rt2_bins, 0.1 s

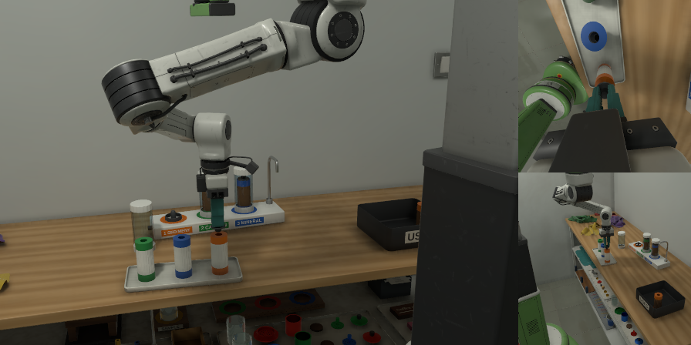R 584 130 143, 0 0 -100, 94 -33 0, 14. Base. Camera -515 594 613, 85 -45 -28, -47 -88 -2

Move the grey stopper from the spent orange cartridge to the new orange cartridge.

0 128 128 124 128 128 128 255 128 128 128
